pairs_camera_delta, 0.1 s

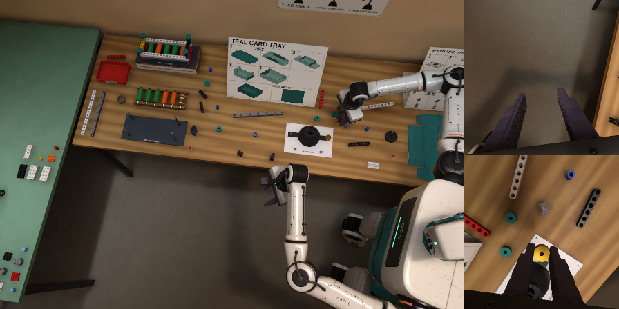R 465 -146 1495, 5 30 95, 30 90 -30, 23. L 126 157 1310, -29 37 88, -27 -91 30, 50. Base. Camera 1524, -4 -30 -95

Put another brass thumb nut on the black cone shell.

R: position x=-51 y=+7 z=+5 rotation rx=-1.0 ry=-7.3 rz=-22.8 grip=-10 | L: position x=+0 y=+0 z=+0 | base forward=+0 left=+0 turn_left=+0.0
